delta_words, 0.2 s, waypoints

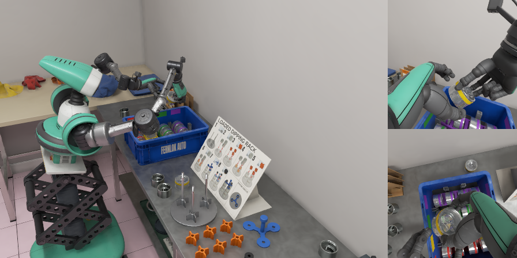R -100 781 1764, -53 71 47, 78 63 -8, 60, tips 14 9 124, 24 83 125, 6 84 126, -11 42 56, -22 42 51. L -150 765 1769, 76 65 -9, -38 32 -87, 74, tips 15 -2 125, 24 -91 126, 6 -91 126, -10 -40 66, -21 -39 60. Base. Camera 1059, 1 49 87, 100 -1 0

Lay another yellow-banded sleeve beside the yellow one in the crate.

R left 1 up 3 away 2 cw 1 tipleft 1 close 15t503519498i499490499m500490499r500500500l500500500 L near 1 tipaway 0 close 1t500500500i500500500m500500500r500500500l500500499 B500500500
